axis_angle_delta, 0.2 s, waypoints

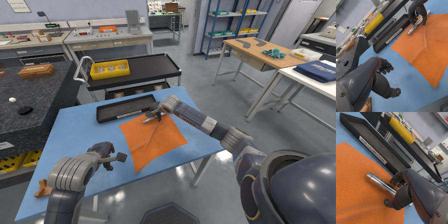R 615 -100 818, 10 3 -99, 95 29 10, 50, tips 15 14 125, 21 80 126, 4 79 125, -12 80 122, -27 82 110. L 384 145 870, 3 0 -100, -100 1 -3, 59, tips 15 -10 125, 21 -84 126, 4 -84 125, -12 -85 122, -27 -86 109. Base. Camera 109 -23 1378, 67 -20 -72, -29 -96 0

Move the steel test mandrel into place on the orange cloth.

right position: 0.0 0.0 -0.2; rotation: 0.32 -0.73 -0.60 0.1; gripper: 4.0; thumb: 0.0 0.6 0.0; index: 0.0 -0.6 0.0; middle: 0.0 -0.4 0.1; ring: 0.0 -0.5 0.0; little: 0.0 -0.3 0.0
left position: 0.0 0.0 0.0; gripper: 6.0; thumb: 0.0 0.0 0.0; index: 0.0 0.0 0.0; middle: 0.0 0.0 0.0; ring: 0.0 0.0 0.0; little: 0.0 0.0 0.0
base: 0.0 0.0 0.0
